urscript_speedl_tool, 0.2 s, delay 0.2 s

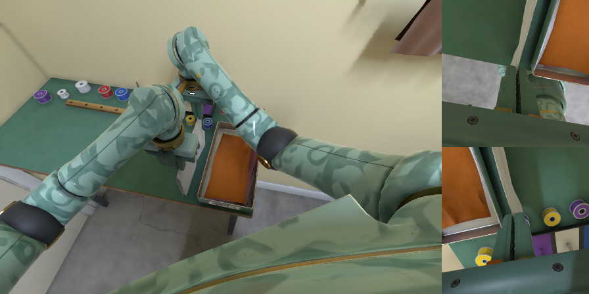R -69 455 410, 0 100 0, -97 0 22, 2. L -107 455 236, 1 100 0, 98 -1 -21, 2. Base. Head -20 57. Camera 595, 0 84 54, 100 0 0

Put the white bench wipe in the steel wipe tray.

speedl(in_tool([0.000, 0.000, 0.000, 0.00, 0.00, 0.00]), a=5) # right
rq_move(245) # right
speedl(in_tool([0.000, 0.000, 0.000, 0.00, 0.00, 0.00]), a=5) # left
rq_move(243) # left
set_base([-0.048, -0.084, 0.00])
set_head([0.00, 0.00])
